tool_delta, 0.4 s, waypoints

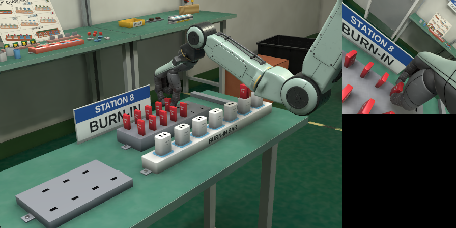R -21 468 1256, 0 100 0, -72 0 69, 9, tips 19 37 149, 21 77 150, 8 52 89, -13 49 80. Camera 540, -1 38 93, 100 3 0

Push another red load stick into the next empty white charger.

R500500500500500500491t502516495i502484495m500500496r500500496
